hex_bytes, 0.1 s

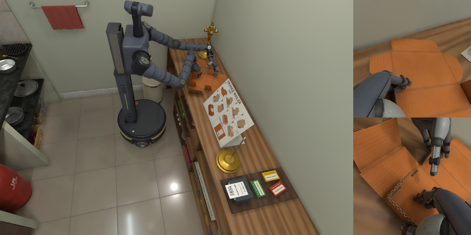R 229 1154 1384, -30 95 7, 95 31 -4, 52, tips 24 44 123, 21 110 122, 6 112 119, -13 111 119, -28 108 100. L 391 1134 1385, -39 64 -67, -92 -31 24, 96, tips 15 13 122, 21 -107 124, 4 -107 124, -13 -108 121, -28 -105 102. Base. Camera 1186, 6 80 60, 100 -7 0

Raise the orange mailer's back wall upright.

80280C7FE8008008007BD80080080080080080080080080080080080080080080081C8167EC81A83F80C013800800800800800800800800800800800800800800800800800800
